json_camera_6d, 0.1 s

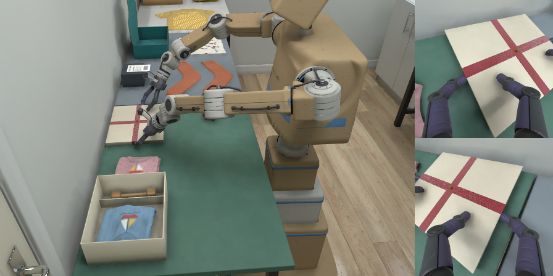R -281 -145 1639, -48 87 5, -50 -32 80, 55, tips 0 -34 146, 0 38 147. L -265 -9 1459, -56 34 76, 37 -71 60, 54, tips 0 32 146, 0 -39 146. Base. Camera 1694, -1 -80 -60
{"right": {"position": [-0.281, -0.145, 1.639], "rotation": [-0.718, -0.364, -0.593, -0.501, -0.321, 0.804], "gripper": 0.055, "thumb": [0.000, -0.034, 0.146], "index": [0.000, 0.038, 0.147]}, "left": {"position": [-0.265, -0.009, 1.459], "rotation": [-0.745, -0.609, -0.272, 0.366, -0.714, 0.596], "gripper": 0.054, "thumb": [0.000, 0.032, 0.146], "index": [0.000, -0.039, 0.146]}, "base": [0.000, 0.000, 0.000]}

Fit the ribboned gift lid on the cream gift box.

{"right": {"position": [-0.281, -0.142, 1.637], "rotation": [-0.715, -0.363, -0.597, -0.508, -0.316, 0.801], "gripper": 0.036, "thumb": [0.000, -0.028, 0.145], "index": [0.000, 0.027, 0.146]}, "left": {"position": [-0.264, -0.009, 1.462], "rotation": [-0.743, -0.615, -0.264, 0.373, -0.709, 0.599], "gripper": 0.036, "thumb": [0.000, 0.023, 0.143], "index": [0.000, -0.019, 0.143]}, "base": [0.000, 0.000, 0.000]}
